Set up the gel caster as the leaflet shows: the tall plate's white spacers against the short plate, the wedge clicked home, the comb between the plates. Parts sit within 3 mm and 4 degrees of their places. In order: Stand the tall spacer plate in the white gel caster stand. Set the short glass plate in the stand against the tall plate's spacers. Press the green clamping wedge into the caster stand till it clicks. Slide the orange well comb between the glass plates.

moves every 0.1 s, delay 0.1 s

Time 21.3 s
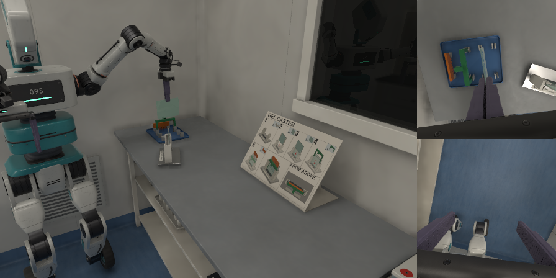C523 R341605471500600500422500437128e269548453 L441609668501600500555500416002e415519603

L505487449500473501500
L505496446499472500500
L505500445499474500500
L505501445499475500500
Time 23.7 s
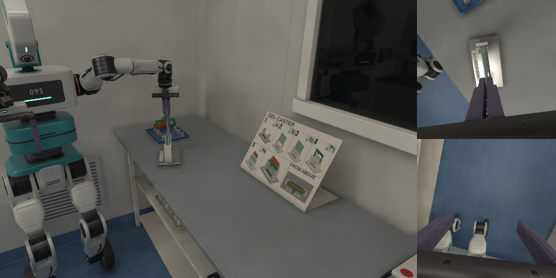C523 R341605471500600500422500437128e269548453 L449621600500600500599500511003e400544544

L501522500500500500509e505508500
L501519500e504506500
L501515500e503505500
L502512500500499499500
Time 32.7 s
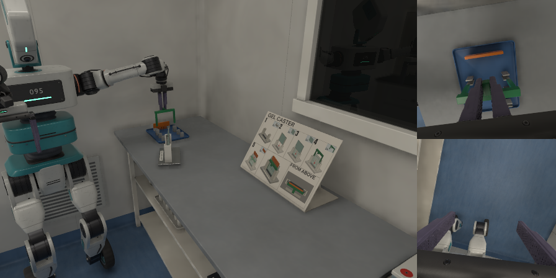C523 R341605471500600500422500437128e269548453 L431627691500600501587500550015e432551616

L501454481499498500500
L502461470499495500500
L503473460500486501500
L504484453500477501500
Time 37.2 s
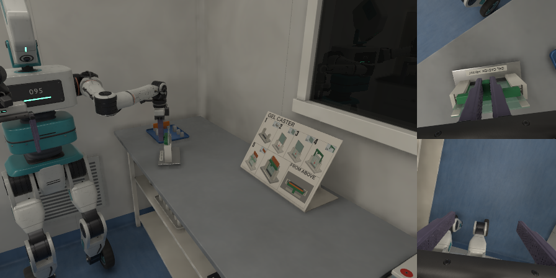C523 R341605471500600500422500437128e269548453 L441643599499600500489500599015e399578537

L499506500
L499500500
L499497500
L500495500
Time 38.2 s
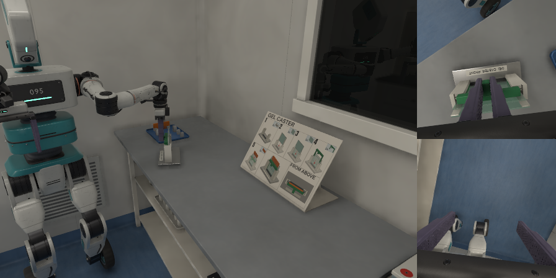C523 R341605471500600500422500437128e269548453 L441643599497600500489500599015e399577537

hold
hold
L499496500
L499485500
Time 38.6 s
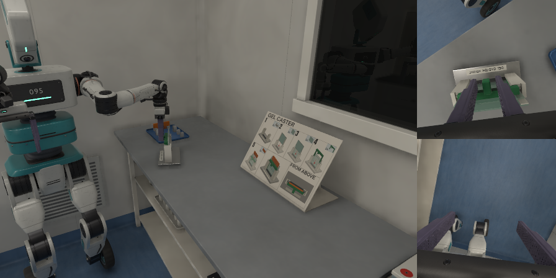C523 R341605471500600500422500437128e269548453 L441641599498600500489500599038e399577537

L499472503500501500492
L499462509500502500500
L497467519500512500500
L495483533500527499500e521483516
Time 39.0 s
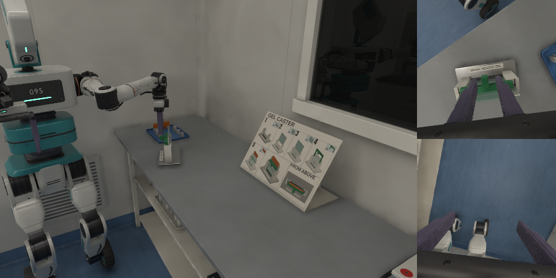C523 R341605471500600500422500437128e269548453 L440630600498600500491500600038e401571538

L494497544500536499500e528486523
L494503550500538499500
L493506551501537499500
L493508549501535499500
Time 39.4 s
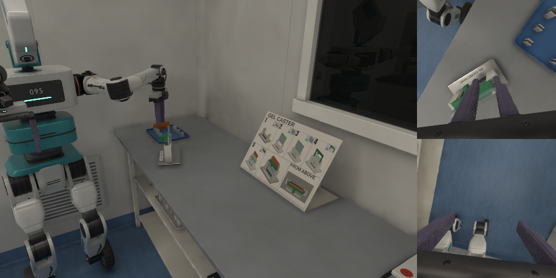C523 R341605471500600500422500437128e269548453 L437627621500600500544501590030e416563552

L494509547501535500500
L494511547501538500500
L493513548501540500500
L493515549500540500500
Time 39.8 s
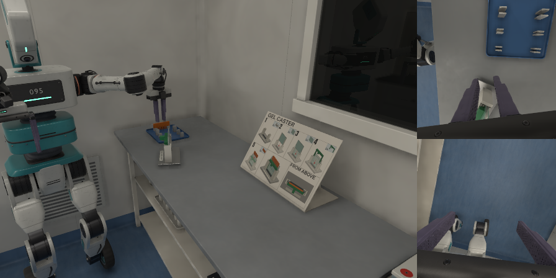C523 R341605471500600500422500437128e269548453 L435630639500600500580500560030e425562565

L493515550500539500500
L493516550501539499500
L493515550501539499500
L493515550501538499500
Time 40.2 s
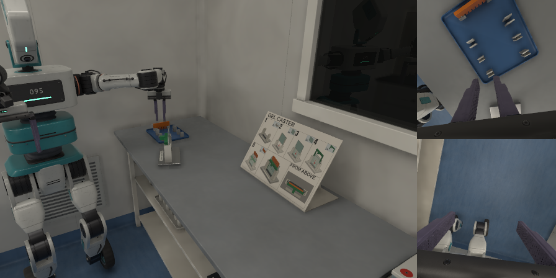C523 R341605471500600500422500437128e269548453 L431637661500600499600500505030e433562586

L493515551501538499500
L494516550501539500500
L494515549501538500500
L494515548501537499500
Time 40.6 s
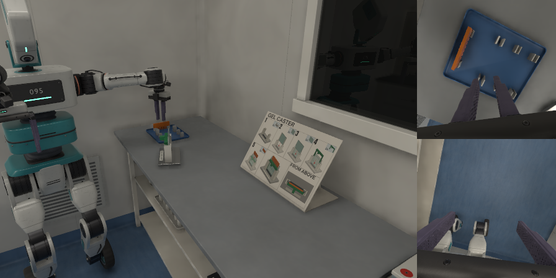C523 R341605471500600500422500437128e269548453 L428644683500600499586500449030e435565609

L494513542501532499500
L496509530501523499500
L498505517501514500500
L500502507501506500500
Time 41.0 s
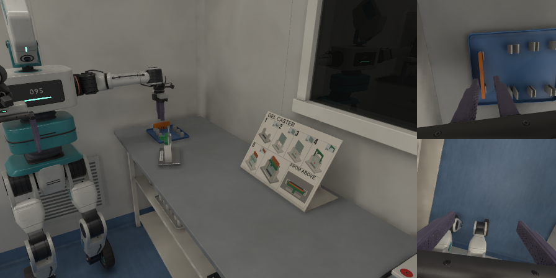C523 R341605471500600500422500437128e269548453 L425650700500600499554499416030e432567627

hold
hold
hold
L499507500
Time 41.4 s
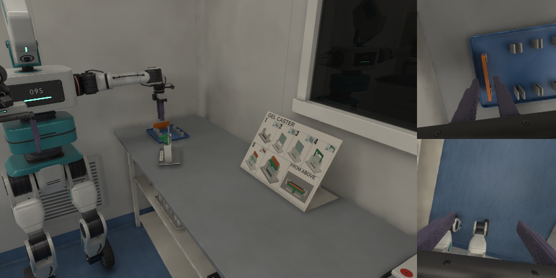C523 R341605471500600500422500437128e269548453 L425650702500600500550500413030e431567629

L498515501
L499518501e499505504
L500516500
L500509501
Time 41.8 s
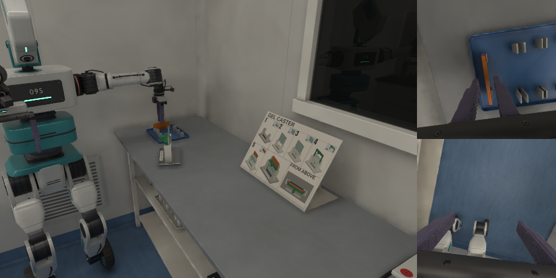C523 R341605471500600500422500437128e269548453 L424656702500600500550500413030e431569630

L500503500
hold
L500500500500500500470
hold
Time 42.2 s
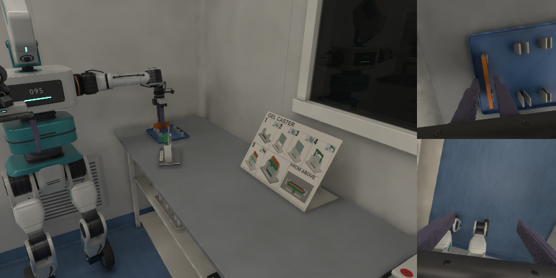C523 R341605471500600500422500437128e269548453 L424658702500600500550500413030e430569630

hold
hold
hold
hold
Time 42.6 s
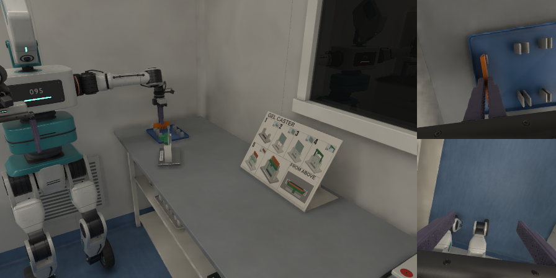C523 R341605471500600500422500437128e269548453 L424658702500600500550500413007e430569631

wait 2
L500488500
L500474499
L500460498
L500451497
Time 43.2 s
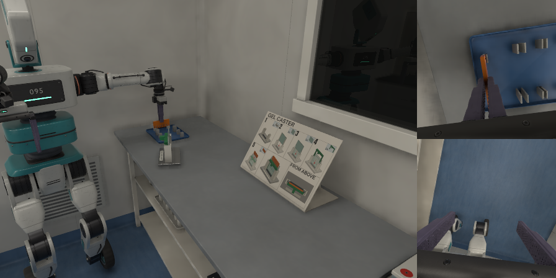C523 R341605471500600500422500437128e269548453 L424650702500600500550500413007e431568628

L502448490
L504449482500499500500
L507456470500495500500
L508466460499489500500e506497465
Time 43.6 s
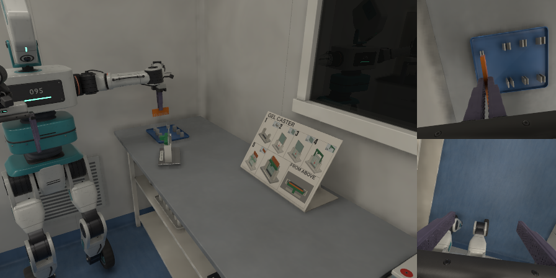C523 R341605471500600500422500437128e269548453 L426628697500600501551501414007e434565619

L510478452499482500500e506502457
L511488447499477500500e503496449
L511496445499478501500e498487446
L512500444498480501500
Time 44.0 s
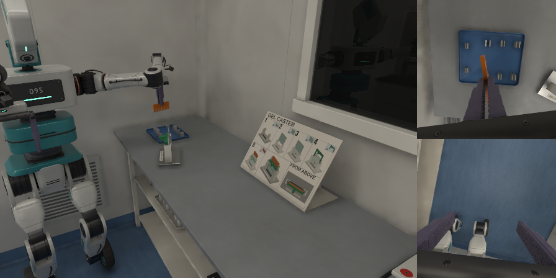C523 R341604471500600500422500437128e269548453 L430620678501600502570500429007e435564604

L512499445499482501500
L512501445499482500500
L512502445499482500500e482494448
L512501445499482500500e478493450
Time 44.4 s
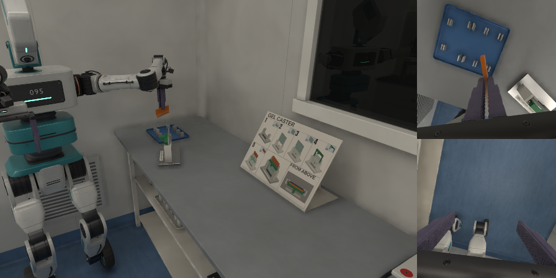C523 R341605471500600500422500437128e269548453 L436620651501600501589500454007e430563574

L512500445499483500500
L512500446500483501500
L512501446499482501500e471502459
L512501445499482500500e468494463
